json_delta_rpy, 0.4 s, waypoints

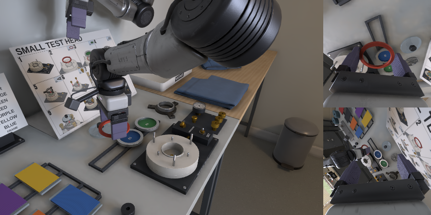R 375 42 314, 2 54 -84, 37 -79 -50, 94. L 256 264 111, 0 0 -100, 39 -92 0, 81. Base. Camera 204 797 464, -13 -87 -49, -99 11 6

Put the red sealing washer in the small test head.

{"right": {"position": {"x": 0.2, "y": 0.0, "z": 0.5}}, "left": {"position": {"x": -156.8, "y": 32.7, "z": 3.4}, "rotation": {"roll": -0.1, "pitch": 0.2, "yaw": 0.0}, "grip": 0.76}, "base": {"forward": -0.1, "left": -0.1, "turn_left": 0.0}}
